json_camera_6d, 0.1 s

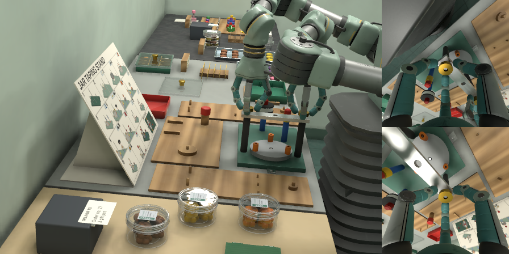R 162 -56 1573, -6 93 37, -96 5 -28, 36, tips 0 -26 147, 22 13 147, -23 13 147. L 317 -43 1564, -6 92 38, -24 35 -91, 36, tips 0 26 147, 22 -12 146, -23 -13 147. Base. Camera 1462, 6 -92 -38
{"right": {"position": [0.162, -0.056, 1.573], "rotation": [0.278, 0.374, -0.885, -0.959, 0.052, -0.279], "gripper": 0.036, "thumb": [0.000, -0.026, 0.147], "index": [0.022, 0.013, 0.147], "middle": [-0.023, 0.013, 0.147]}, "left": {"position": [0.317, -0.043, 1.564], "rotation": [0.970, 0.143, -0.198, -0.237, 0.353, -0.905], "gripper": 0.036, "thumb": [0.000, 0.026, 0.147], "index": [0.022, -0.012, 0.146], "middle": [-0.023, -0.013, 0.147]}, "base": [0.000, 0.000, 0.000]}

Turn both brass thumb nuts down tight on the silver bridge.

{"right": {"position": [0.162, -0.056, 1.573], "rotation": [0.276, 0.375, -0.885, -0.959, 0.051, -0.277], "gripper": 0.030, "thumb": [0.000, -0.022, 0.147], "index": [0.018, 0.011, 0.147], "middle": [-0.019, 0.011, 0.147]}, "left": {"position": [0.317, -0.043, 1.564], "rotation": [0.969, 0.144, -0.201, -0.240, 0.352, -0.905], "gripper": 0.030, "thumb": [0.000, 0.021, 0.147], "index": [0.019, -0.011, 0.146], "middle": [-0.019, -0.011, 0.147]}, "base": [0.000, 0.000, 0.000]}
